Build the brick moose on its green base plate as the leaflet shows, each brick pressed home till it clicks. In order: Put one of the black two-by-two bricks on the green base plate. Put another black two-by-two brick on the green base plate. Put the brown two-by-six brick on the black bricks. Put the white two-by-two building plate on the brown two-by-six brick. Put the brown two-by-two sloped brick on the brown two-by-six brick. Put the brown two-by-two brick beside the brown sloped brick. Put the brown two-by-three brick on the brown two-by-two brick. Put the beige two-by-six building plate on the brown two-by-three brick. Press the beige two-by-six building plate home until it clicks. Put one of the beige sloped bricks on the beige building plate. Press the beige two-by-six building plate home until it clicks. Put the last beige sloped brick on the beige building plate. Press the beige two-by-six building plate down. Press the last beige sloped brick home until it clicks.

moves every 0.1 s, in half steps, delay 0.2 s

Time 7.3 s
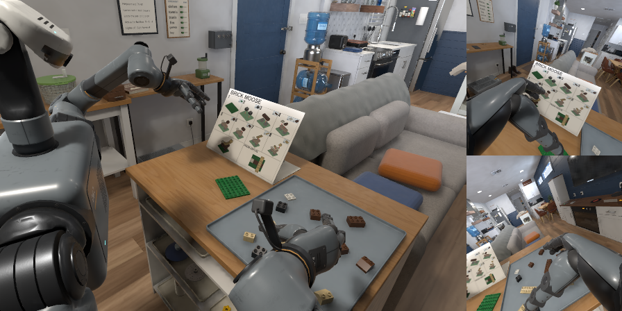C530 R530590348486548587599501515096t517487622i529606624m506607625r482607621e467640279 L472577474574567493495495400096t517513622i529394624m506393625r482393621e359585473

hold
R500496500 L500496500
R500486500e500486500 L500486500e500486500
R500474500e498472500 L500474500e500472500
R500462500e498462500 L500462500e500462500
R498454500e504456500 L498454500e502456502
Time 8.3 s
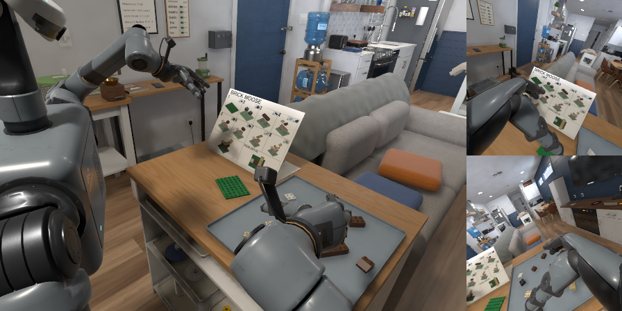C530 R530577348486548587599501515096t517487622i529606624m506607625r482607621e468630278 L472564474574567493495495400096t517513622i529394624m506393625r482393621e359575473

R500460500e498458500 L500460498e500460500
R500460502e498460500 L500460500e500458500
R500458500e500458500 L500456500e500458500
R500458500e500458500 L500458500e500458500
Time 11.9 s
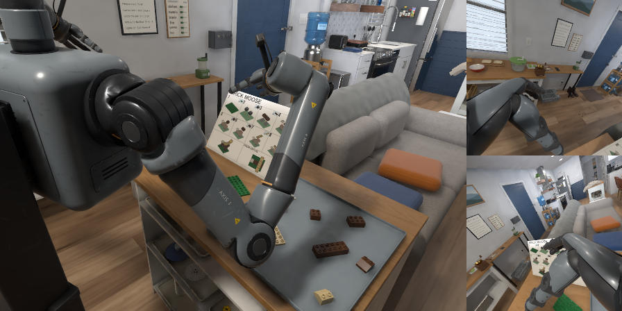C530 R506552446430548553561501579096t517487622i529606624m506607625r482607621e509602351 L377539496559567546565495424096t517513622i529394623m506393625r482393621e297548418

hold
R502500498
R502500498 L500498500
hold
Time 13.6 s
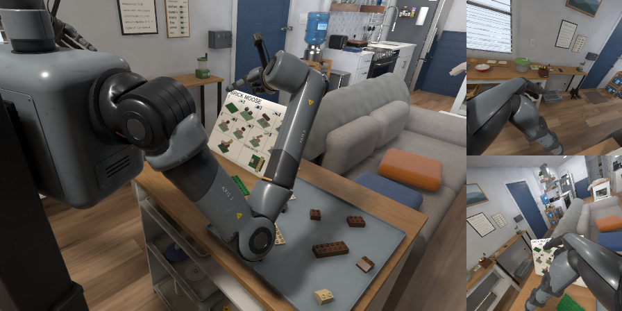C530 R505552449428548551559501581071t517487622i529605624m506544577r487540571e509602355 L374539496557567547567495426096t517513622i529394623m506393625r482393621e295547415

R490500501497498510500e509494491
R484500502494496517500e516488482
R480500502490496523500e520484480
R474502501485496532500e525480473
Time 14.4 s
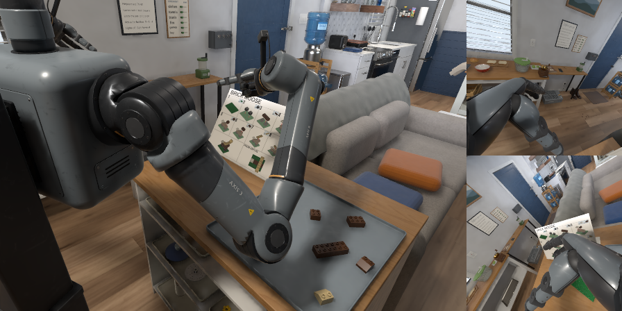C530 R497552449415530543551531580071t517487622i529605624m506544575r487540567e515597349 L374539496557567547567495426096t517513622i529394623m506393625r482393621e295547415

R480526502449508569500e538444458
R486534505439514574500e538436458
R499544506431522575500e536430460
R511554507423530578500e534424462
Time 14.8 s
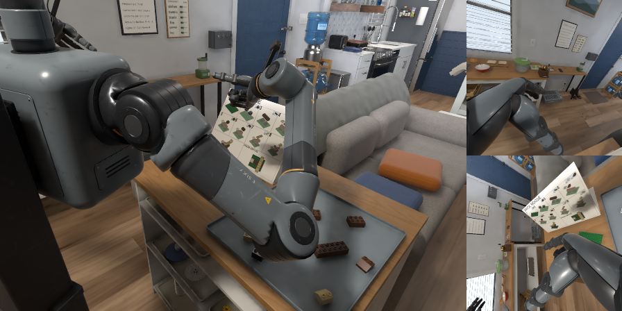C530 R491557450410496543522581554071t517487622i529605624m506544575r487540567e526583338 L374539496557567547567495426096t517513622i529394623m506393625r482393621e295547415

R523566506415538579500e533416467
R536580502409546577500e527414473
R552590497407554574500e524408478
R565598488404562570500e518408482
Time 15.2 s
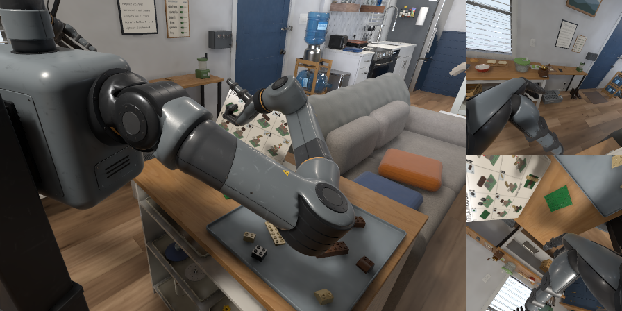C530 R497571452434486573473596494071t517487622i529605624m506544575r487540567e533565330 L374539496557567547567495426096t517513622i529394623m506393625r482393621e295547415

R576604478404570566500e513410489
R583604466407576559500e510410497
R590602451413578553500e504410504
R595594440420580546500e501414508
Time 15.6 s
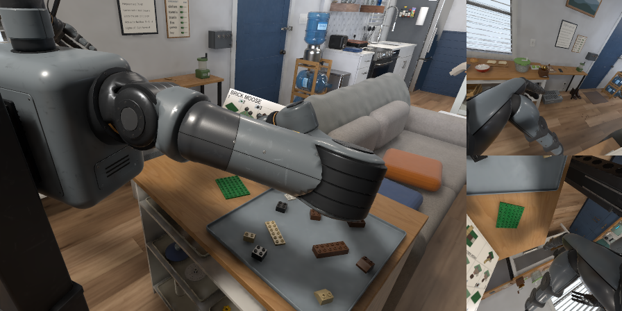C530 R512591449472520594426558466071t517487622i529605624m506544575r487540567e535551328 L374539496557567547567495426096t517513622i529394623m506393625r482393621e295547415

R598582434428582539500e497418510
R595568428435580535500e496426517
R589554427444576528500e494432517
R583544427452570521500e496442519
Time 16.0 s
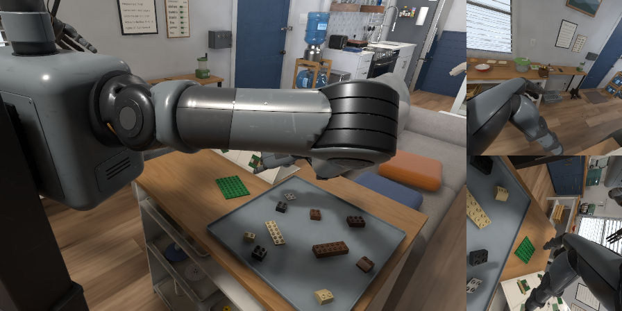C530 R537614433513573567401512506071t517487622i529605624m506544575r487540567e536528331 L374539496557567547567495426096t517513622i529394623m506393625r482393621e295547415

R576530432459564514500e494452521
R567516443469554509500
R547518449475544509500
R539506466484532504500
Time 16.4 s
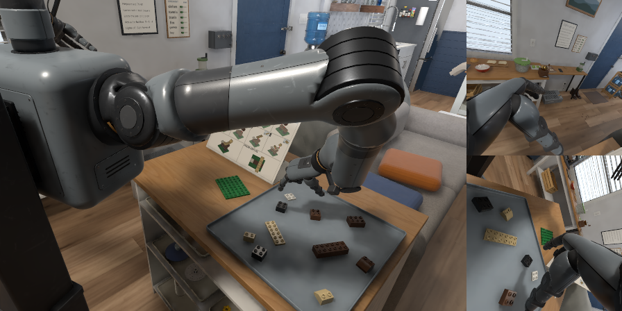C530 R553622418526590534411508546071t517487622i529605624m506544575r487540567e534520333 L374539496557567547567495426096t517513622i529394623m506393625r482393621e295547415

R524504478490520501500
R511502489
R502500496498502500500
hold
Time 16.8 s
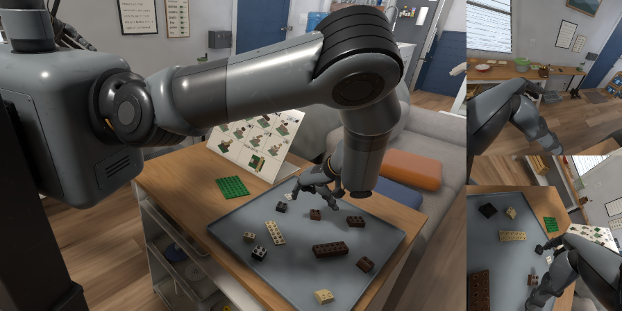C530 R560623411529594518423512562071t517487622i529605624m506544575r487540567e533515336 L374539496557567547567495426096t517513622i529394623m506393625r482393621e295547415

hold
R498502502i500499501
R498508504t500506502i499489502
R495514507t500511502i499483500
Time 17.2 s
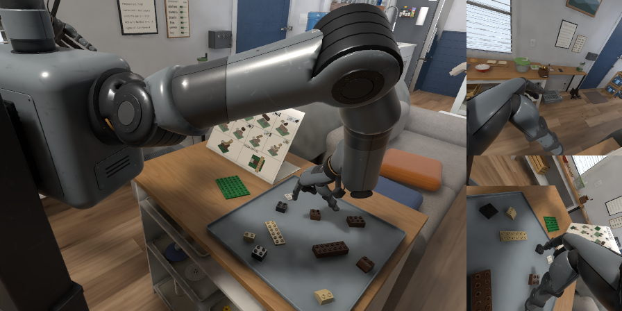C530 R560623411529594518423512563071t517487622i529605624m506544575r487540567e533515336 L374539496557567547567495426096t517513622i529394623m506393625r482393621e295547415

R488518519502498504500t500512502i499486499
R479524534503498506500t500511500i499490493
R469528553505498508500t500510495i500490487
R455528573507496511500t500509491i499489486
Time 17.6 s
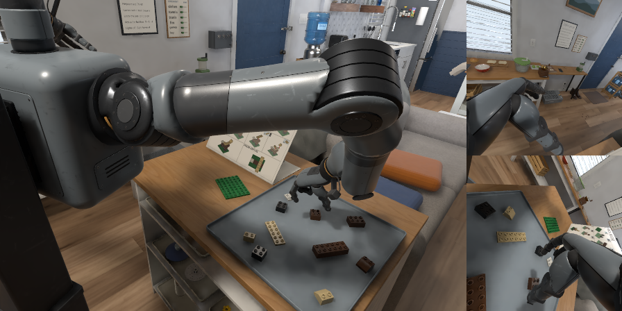C530 R558627414527594519422510562051t517498624i527588624m506544575r487540567e535522332 L374539496557567547567495426096t517513622i529394623m506393625r482393621e295547415

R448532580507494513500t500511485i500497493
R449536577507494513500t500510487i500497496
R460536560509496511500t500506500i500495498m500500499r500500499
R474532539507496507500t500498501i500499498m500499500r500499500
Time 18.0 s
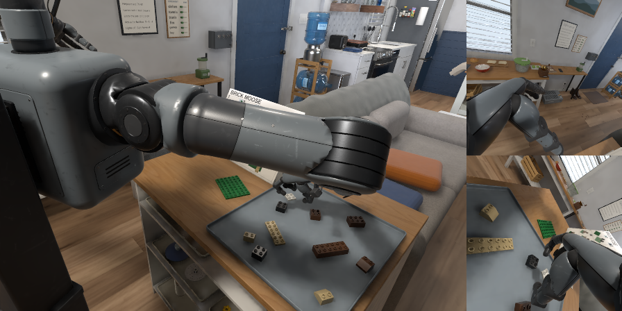C530 R546635432517595525419499559031t517513611i527578611m506544575r487540567e538549334 L374539496557567547567495426096t517513622i529394623m506393625r482393621e295547415

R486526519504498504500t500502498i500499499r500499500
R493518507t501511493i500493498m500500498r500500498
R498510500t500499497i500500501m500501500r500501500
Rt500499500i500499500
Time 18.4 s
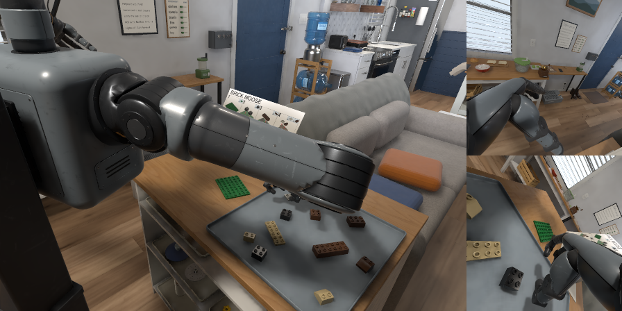C530 R542641437513595528418494558025t517517609i527574608m506543574r487540566e538557338 L374539496557567547567495426096t517513622i529394623m506393625r482393621e295547415

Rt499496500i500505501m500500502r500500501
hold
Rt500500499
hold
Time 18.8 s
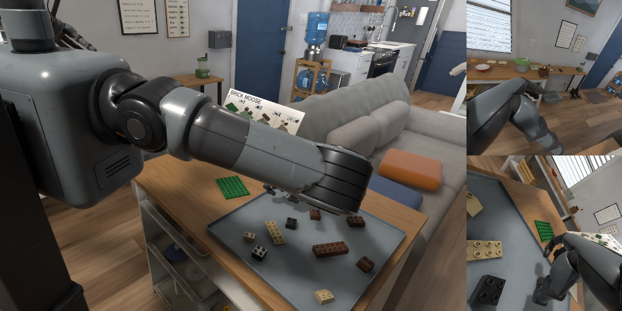C530 R542641437513595528419494558026t517517608i527575609m506544575r487541567e538557338 L374539496557567547567495426096t517513622i529394623m506393625r482393621e295547415

hold
R503498494500498500500
R506498483
R511498467500494500500
R513498450500490500500
R518500442500490500500
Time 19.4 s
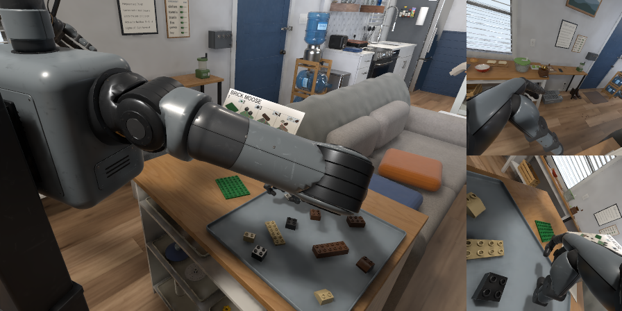C530 R543641435513595528418494557027t517517608i527576609m506544575r487540567e537556336 L374539496557567547567495426096t517513622i529394623m506393625r482393621e295547415

R518504440500490500500
R517510450500492500500
R513516465500494500500
R506518479
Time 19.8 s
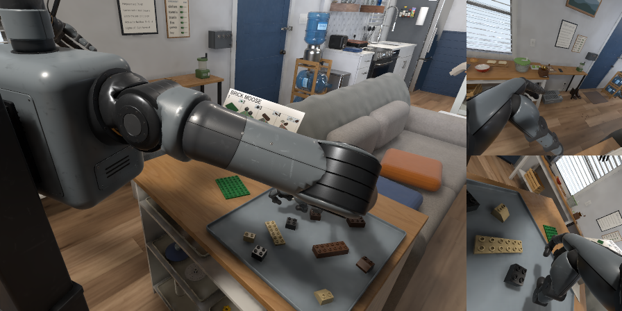C530 R547641423511595530414494550027t517517608i527576609m506544575r487540567e536552330 L374539496557567547567495426096t517513622i529394623m506393625r482393621e295547415

R503516492498498500500
R502510498
R500502500500500500500
hold
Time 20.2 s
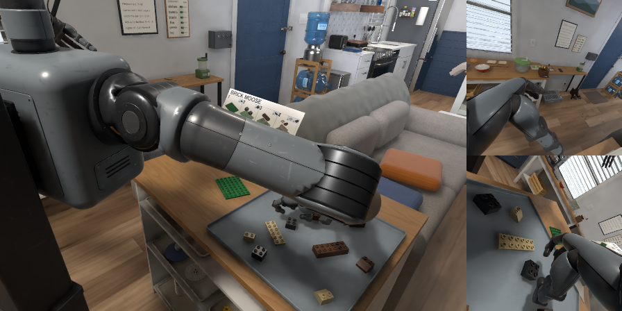C530 R548644419510595530413494548027t517517608i527576609m506544575r487540567e536554329 L374539496557567547567495426096t517513622i529394623m506393625r482393621e295547415

hold
hold
hold
R500508500
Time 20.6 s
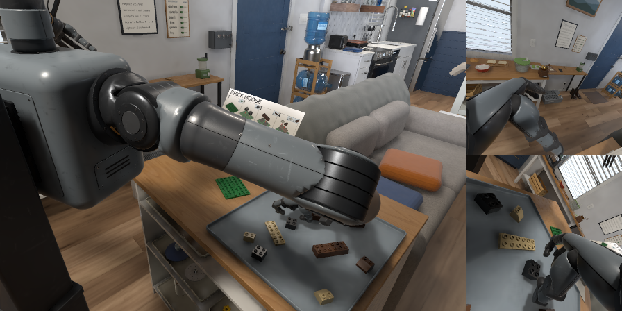C530 R548645419510595530413494548027t517517608i527576609m506544575r487540567e535554330 L374539496557567547567495426096t517513622i529394623m506393625r482393621e295547415

R500516500
R498524500500502500500
R498530498t500503500i500497500
R500526498t500505500i500495500
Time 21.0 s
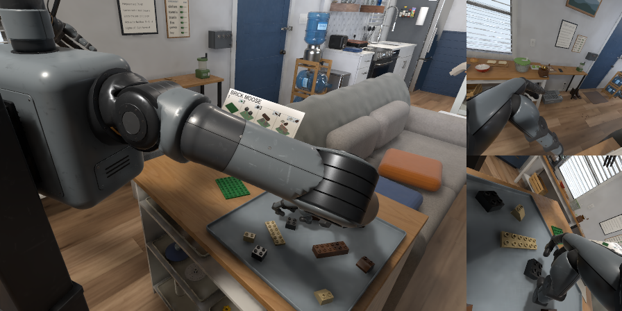C530 R548648419510595530413494549027t517517608i527576609m506544575r487540567e535556330 L374539496557567547567495426096t517513622i529394623m506393625r482393621e295547415

R500516500
R500508500t500504500i500495500
Ri500495500
Ri500495500
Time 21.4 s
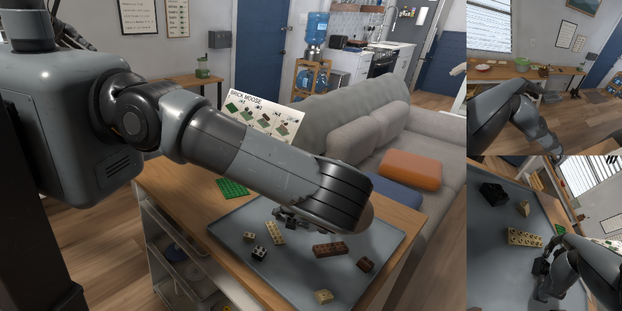C530 R548652419510595530413494549020t517521608i526572609m506544575r487540567e535559331 L374539496557567547567495426096t517513622i529394623m506393625r482393621e295547415

Rt500502500i500495500
Rt500501499i500497499
Rt501511496i499490495m500500497r500500498
Rt502519493i499483491r500500497
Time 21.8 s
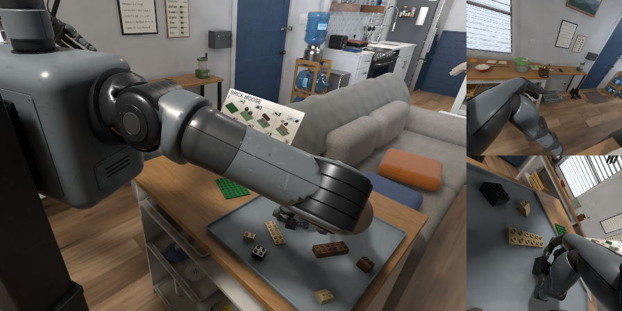C530 R548652419510595530413494549016t517522608i526567609m506544575r487540567e535559331 L374539496557567547567495426096t517513622i529394623m506393625r482393621e295547415

Rt503521492i499482489m500500497
Rt503522492i498479489m500500497r500500497
Rt503522491m500500497r500500497
R500498500i498478488m500500497
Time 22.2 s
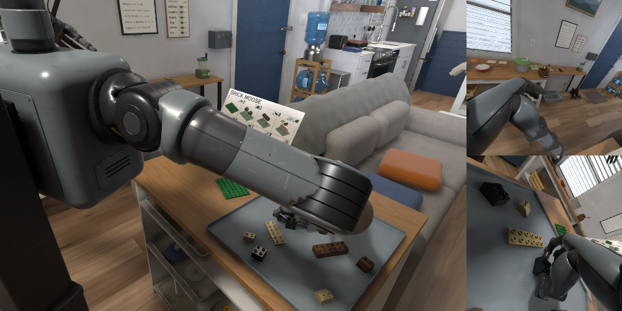C530 R548652419510595530413494549014t517524607i526566609m506544572r487540564e535559331 L374539496557567547567495426096t517513622i529394623m506393625r482393621e295547415

R500494500m500500497r500500497
R500488500
R500476500m500500497r500501497
R498468502
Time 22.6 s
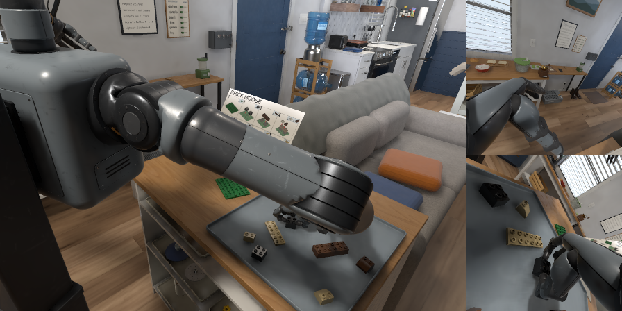C530 R548651419510595530413494549014t516525608i526566609m506544568r487540560e535559331 L374539496557567547567495426096t517513622i529394623m506393625r482393621e295547415

R487464513498496498500m500500497r500501498
R475462527496490496500
R457466549493484495500
R440474566493480491500t504522491m500501498r500501499
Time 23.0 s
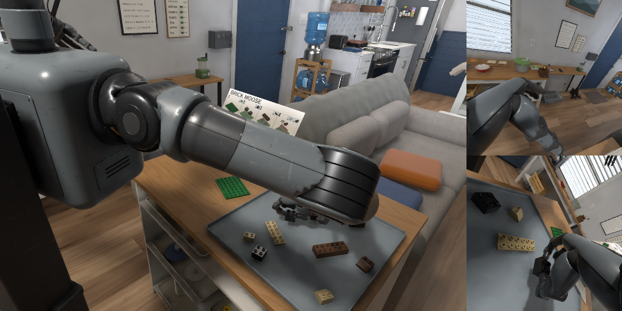C530 R546644420511595529412495547014t516525608i526566610m506544565r487541558e536554330 L374539496557567547567495426096t517513622i529394623m506393625r482393621e295547415

R426482582493474489500
R417486591493470491500
R413490595493468495500
R413496593498468496500
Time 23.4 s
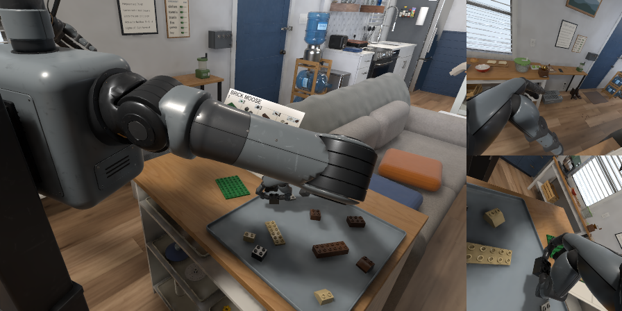C530 R532639435513596526405504531014t516525608i526566610m506545563r486542557e539554339 L374539496557567547567495426096t517513622i529394623m506393625r482393621e295547415

R415502593500466502500
R417506591501466510500
R418510589503466514500
R424516584504468516500
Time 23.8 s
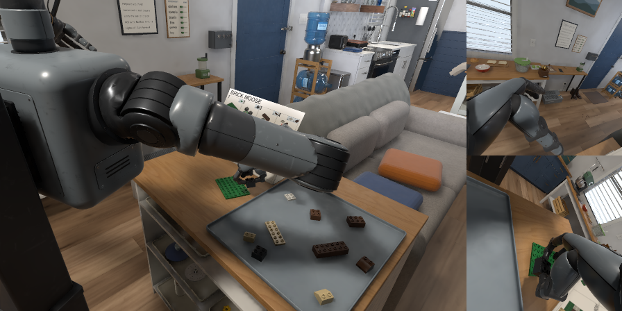C530 R511639458504596527400504503014t516525608i526566610m506545563r486542557e537566366 L374539496557567547567495426096t517513622i529394623m506393625r482393621e295547415

R438520568503474514500
R455522549503482512500
R475518529503490508500
R489514511
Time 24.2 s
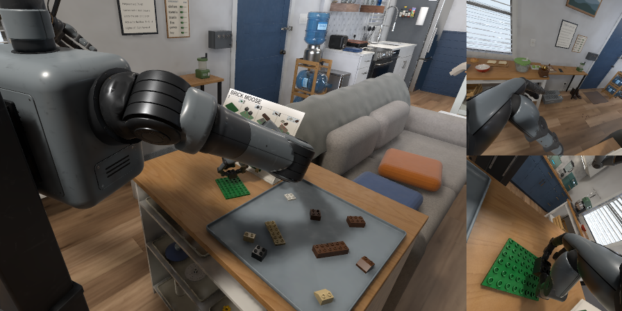C530 R498643473490595528401494484014t516525608i526566610m506545563r486542557e530574382 L374539496557567547567495426096t517513622i529394623m506393625r482393621e295547415

R496508502500498500500
hold
Rt505522490i498478486
hold
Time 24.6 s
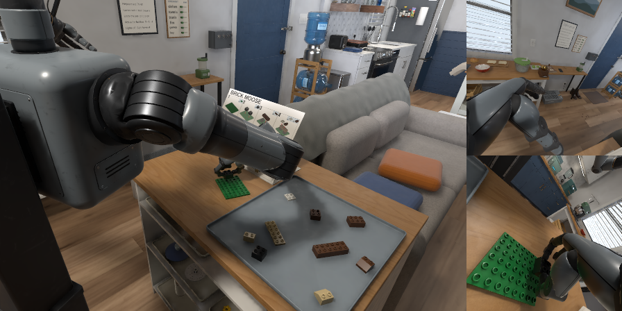C530 R495645475486595528402492480014t516525608i526566610m506545563r486542557e526576388 L374539496557567547567495426096t517513622i529394623m506393625r482393621e295547415

hold
hold
R506506501500504500500
R508512503500506500500
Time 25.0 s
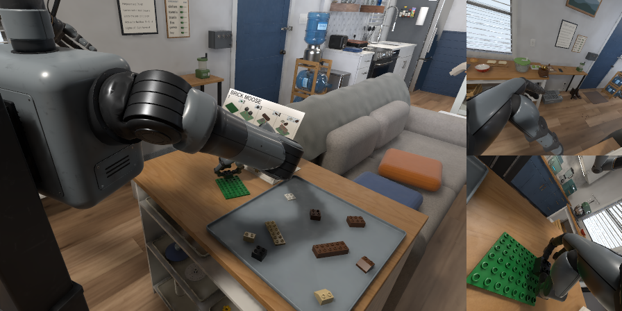C530 R495645475487595528402492481014t516525608i526566609m506545563r486542557e526576388 L374539496557567547567495426096t517513622i529394623m506393625r482393621e295547415

R508518503498504502500
R506522503498504502500
R504518502
R502510500
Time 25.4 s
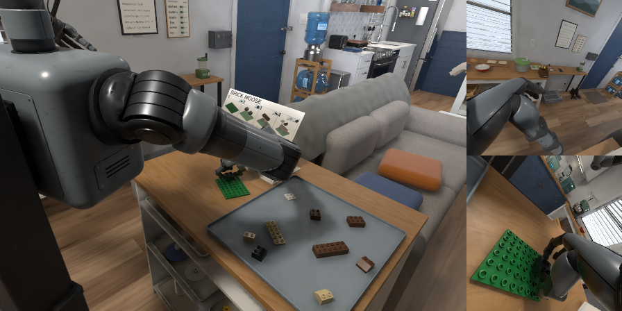C530 R497648476487595528402491484014t516525608i526566609m506545563r486542557e525577389 L374539496557567547567495426096t517513622i529394623m506393625r482393621e295547415

hold
R500502500500500498500
hold
hold
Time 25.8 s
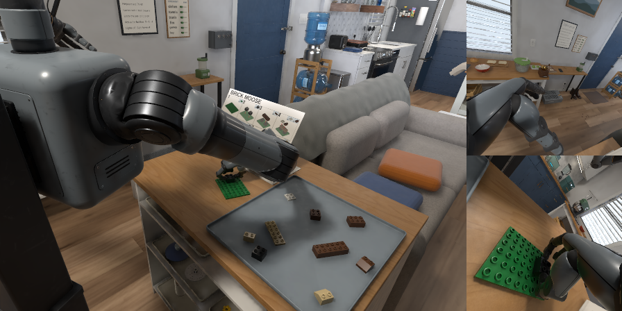C530 R497650476487595528402491485014t516525608i526566609m506545563r486542557e524578389 L374539496557567547567495426096t517513622i529394623m506393625r482393621e295547415

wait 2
R498502498500498500500
R498502498500496500500
hold
R498504500
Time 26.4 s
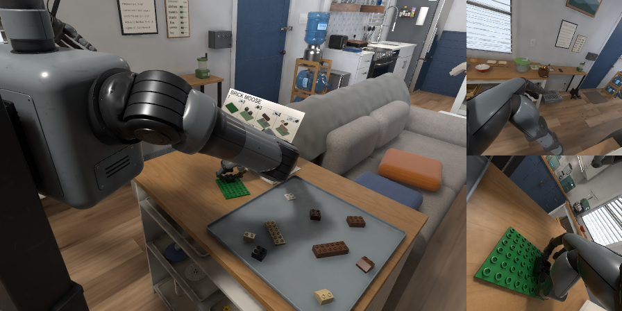C530 R497650476487595528402491484014t516525608i526566609m506545563r486542557e524578390 L374539496557567547567495426096t517513622i529394623m506393625r482393621e295547415

R498508500
R500512500
R500514500t505522491
R500518500
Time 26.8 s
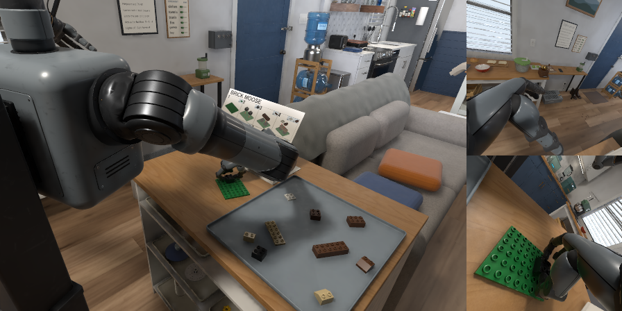C530 R497651476487595528402491483014t517525608i526566609m506545563r486542557e524578390 L374539496557567547567495426096t517513622i529394623m506393625r482393621e295547415

R500518500
hold
hold
hold
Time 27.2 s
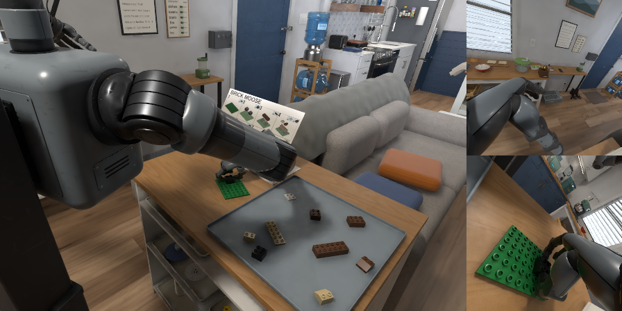C530 R497651476487595528402491483014t517525607i526566609m506545563r486542557e523579390 L374539495557567548567495426096t517513622i529394623m506393625r482393621e295547415

R500512498
R500508498t504517494i499482490
R500504500t501506498i499493497
Rt500499500i500501500
hold
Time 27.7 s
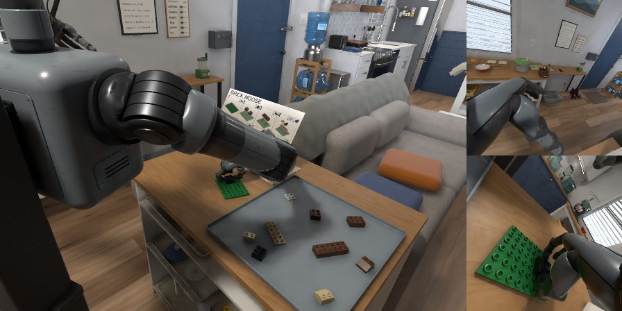C530 R497651476487595528402491483015t517525608i526566609m506545563r486542557e523578390 L374539496557567547567495426096t517513622i529394623m506393625r482393621e295547415

R498502498t500497500i500502500
R498498498t500497500i500502500
R500492500t500493501i501507500m500500502r500499502
R500482502t501493500i501508500m500499506r500499505
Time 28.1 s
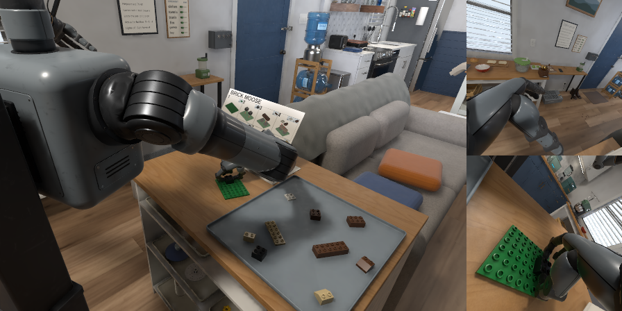C530 R496652476487595527402491483018t517522607i526569609m506545563r486542557e523578390 L374539496557567547567495426096t517513622i529394623m506393625r482393621e295547415

R500474500t501496500m500500507r500499505
R501470494i500502500m500500506r500499506
R503468488500500498500m500500506r500499505
R509470469499502492500m500499505r500499504
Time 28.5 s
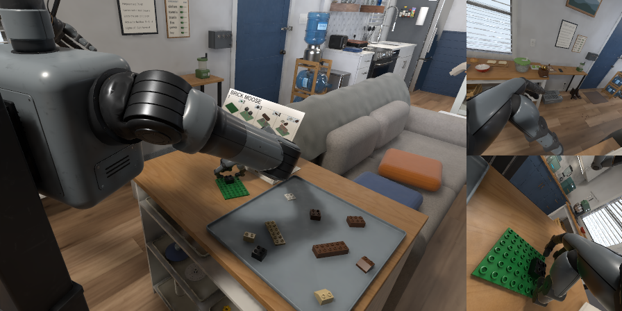C530 R497647476487595528402491483027t518516608i527576609m506544569r487541561e525577389 L374539496557567547567495426096t517513622i529394623m506393625r482393621e295547415

R513474446499504488500r500500503
R520478418500508484500
R524480397498512482500r500500501
R527484387498516484500
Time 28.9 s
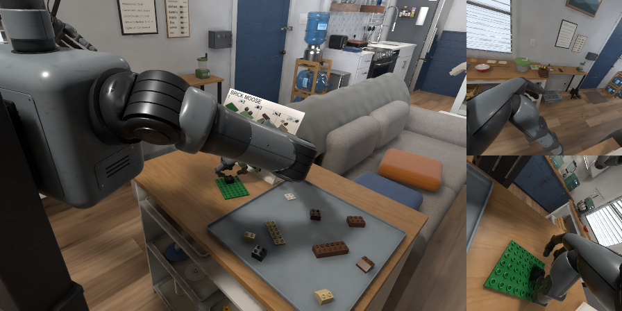C530 R500641464497596528401500486027t518516608i527576609m506544574r487540566e534570376 L374539496557567547567495426096t517513622i529394623m506393625r482393621e295547415

R527486383499518488500
R526490381497522492500
R529494383498526496500
R530498380500532500500
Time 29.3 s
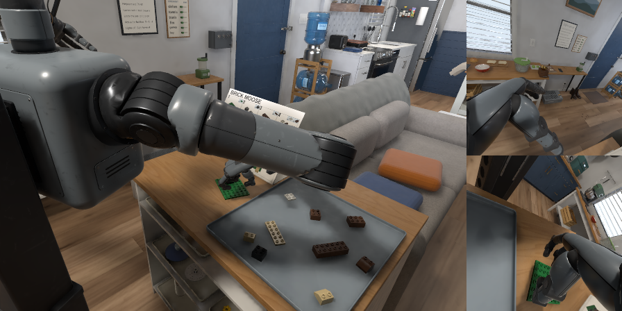C530 R505638442509596527401510499027t518516608i527576609m506544575r487540567e540560357 L374539496557567547567495426096t517513622i529394623m506393625r482393621e295547415

R529500385502534504500
R521502411503528506500
R516504440503520506500
R513506452505518506500
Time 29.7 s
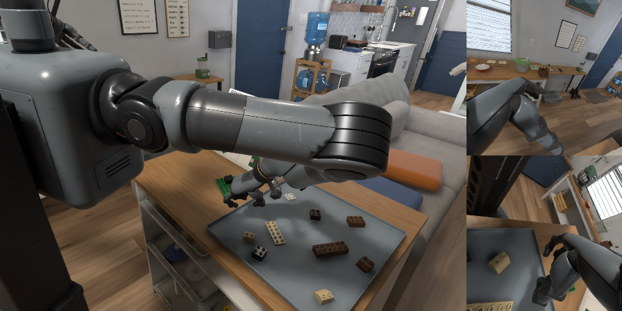C530 R512637415515596524403509524027t518516608i527576609m506544575r487540567e538536333 L374539496557567547567495426096t517513622i529394623m506393625r482393621e295547415

R514504454505518506500
R512504455505516506500
R510506455505516506500
R512508455504518504500
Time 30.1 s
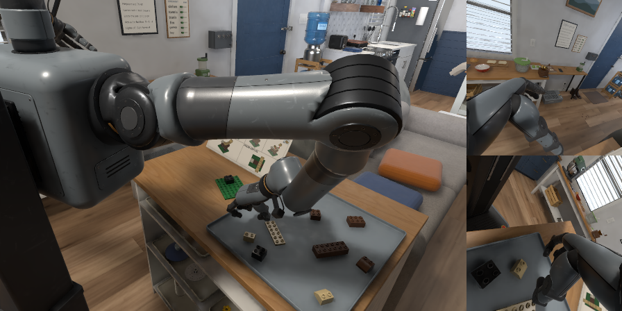C530 R515638406514596525407504536027t518516608i527576609m506544575r487540567e535526331 L374539496557567547567495426096t517513622i529394623m506393625r482393621e295547415

R514510456504518504500
R514510458504518504500
R514510458504520504500
R514516454507520505500
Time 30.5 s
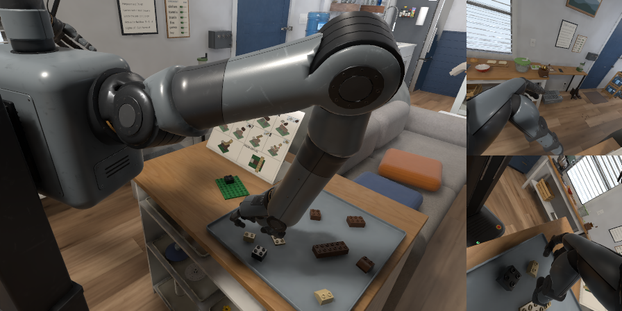C530 R517640395513596526413499549027t518516608i527576609m506544575r487540567e533515334 L374539496557567547567495426096t517513622i529394623m506393625r482393621e295547415

R512522457507518505500
R507522473504512502500
R503516490502506500500
hold
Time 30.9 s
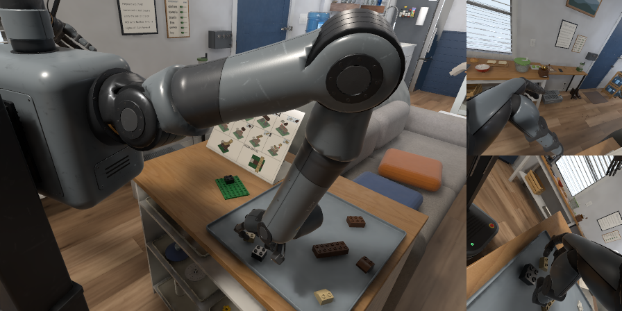C530 R520643387514595528420494559027t518516608i527576609m506544575r487540567e532514332 L374539496557567547567495426096t517513622i529394623m506393625r482393621e295547415

R500502500
hold
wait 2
R504506504498508500500
R509514505498516500500
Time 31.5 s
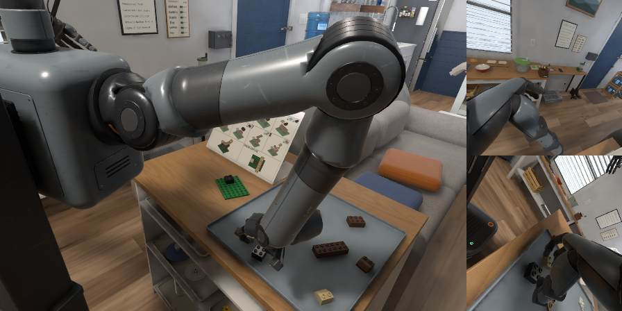C530 R520645386514595528421494561027t518516608i527576609m506544575r487540567e533516332 L374539496557567547567495426096t517513622i529394623m506393625r482393621e295547415

R507524505500516500500
R505528506500512500500t500503500i500497500
R504524502t500505500i500495500
R502518500500502498500i500495500
